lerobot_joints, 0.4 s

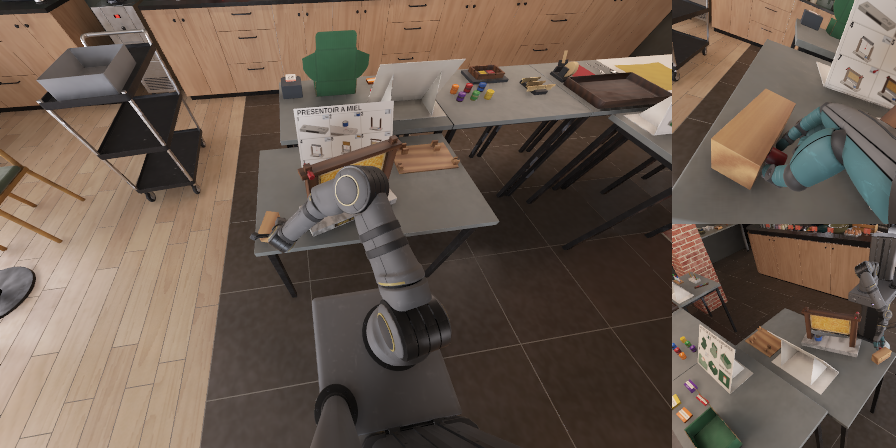R joints -9 59 37 106 -128 45 164, 474 308 43, 14 40 -91, 95 -30 1, 11, tips 13 23 104, 13 56 105, 6 37 63. Torso joints 572. Base. Camera 9 149 771, 54 -8 -84, -15 -99 0
{"j1.pos": -8.6, "j2.pos": 59.2, "j3.pos": 37.2, "j4.pos": 105.8, "j5.pos": -128.3, "j6.pos": 45.3, "j7.pos": 163.9, "grip.pos": 14, "thumb_x.pos": 12.8, "thumb_y.pos": 22.6, "thumb_z.pos": 104.2, "index_x.pos": 13.1, "index_y.pos": 56.4, "index_z.pos": 105.1, "middle_x.pos": 5.6, "middle_y.pos": 36.7, "middle_z.pos": 62.5, "t1.pos": 571.8, "forward.pos": 0.0, "left.pos": 0.0, "turn_left.pos": 0.0}

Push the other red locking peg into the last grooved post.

{"j1.pos": -8.6, "j2.pos": 59.1, "j3.pos": 37.3, "j4.pos": 105.8, "j5.pos": -128.2, "j6.pos": 45.3, "j7.pos": 163.8, "grip.pos": 6, "thumb_x.pos": 12.8, "thumb_y.pos": 27.7, "thumb_z.pos": 104.2, "index_x.pos": 13.1, "index_y.pos": 50.9, "index_z.pos": 105.1, "middle_x.pos": 5.5, "middle_y.pos": 36.0, "middle_z.pos": 62.0, "t1.pos": 571.8, "forward.pos": -0.1, "left.pos": 0.0, "turn_left.pos": 0.0}
